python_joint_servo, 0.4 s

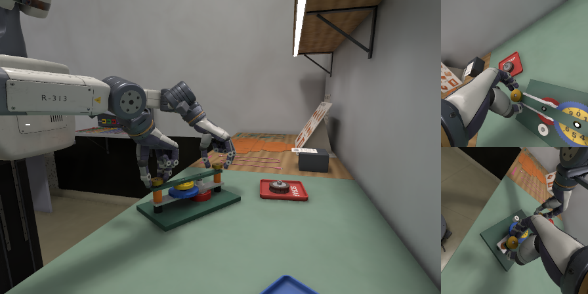R joints 91 44 -94 104 104 -52 -23, 509 -74 924, 0 0 -100, 20 98 0, 37, tips 15 21 124, 24 73 125, 6 73 125, -10 41 65, -22 39 59. L joints 83 28 -84 95 48 -86 80, 627 87 924, 0 -1 -100, -97 -23 0, 38, tips 15 -21 124, 23 -73 125, 6 -73 126, -10 -40 66, -22 -39 59. Torso joints 635. Base. Camera 781 -603 1121, -20 96 -20, 98 20 0
right.servo_j([1.589, 0.766, -1.642, 1.822, 1.807, -0.907, -0.409])
right.gripper.move(0.037)
right.move_thumb(0.015, 0.021, 0.124)
right.move_index(0.024, 0.073, 0.125)
right.move_middle(0.006, 0.073, 0.125)
right.move_ring(-0.010, 0.041, 0.065)
right.move_little(-0.022, 0.039, 0.059)
left.servo_j([1.457, 0.484, -1.469, 1.660, 0.839, -1.506, 1.404])
left.gripper.move(0.038)
left.move_thumb(0.015, -0.021, 0.124)
left.move_index(0.023, -0.073, 0.125)
left.move_middle(0.006, -0.073, 0.126)
left.move_ring(-0.010, -0.040, 0.066)
left.move_little(-0.022, -0.039, 0.059)
torso.move(0.635)
base.move(0.000, 0.000, 0.000)

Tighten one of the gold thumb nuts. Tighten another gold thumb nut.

right.servo_j([1.437, 0.628, -1.444, 1.562, 2.031, -1.303, -1.111])
right.gripper.move(0.026)
right.move_thumb(0.015, 0.026, 0.124)
right.move_index(0.024, 0.064, 0.125)
right.move_middle(0.006, 0.070, 0.124)
right.move_ring(-0.010, 0.040, 0.066)
left.servo_j([1.435, 0.292, -1.449, 1.461, 0.811, -1.869, 1.860])
left.gripper.move(0.023)
left.move_thumb(0.015, -0.028, 0.124)
left.move_index(0.023, -0.065, 0.126)
left.move_middle(0.006, -0.063, 0.126)
left.move_ring(-0.010, -0.040, 0.065)
left.move_little(-0.021, -0.039, 0.058)
torso.move(0.642)
